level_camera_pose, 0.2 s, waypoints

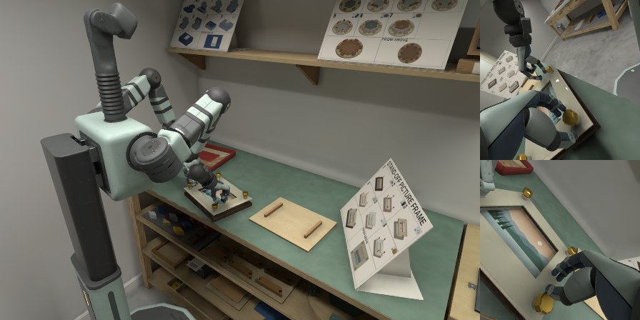R -85 686 1037, 1 100 1, 78 -1 62, 15, tips 13 25 104, 20 53 105, 5 53 105, -8 34 55. L -229 689 1194, -1 100 1, -69 -1 73, 37, tips 12 -15 104, 20 -64 105, 5 -64 105, -9 -34 55. Base. Camera 1617, 0 43 90, 100 1 0
R479672509501600501578499562015t500500500i500500500m500500500r500500500 L443672548499600501431499573037t500500500i500500500m500500500r500500500 B500500500

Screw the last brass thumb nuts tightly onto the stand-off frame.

R478673508500600500578500563039t495476501 Lt500501500
